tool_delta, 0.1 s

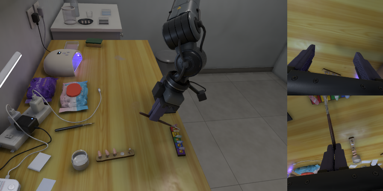R 64 433 438, -36 93 -4, 11 0 -99, 7. L 71 425 51, -12 99 -2, 16 0 -99, 94. Base. Camera 540, 4 63 78, 100 -7 0

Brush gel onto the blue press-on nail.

R498499499500500500501 L500500500 B500500500
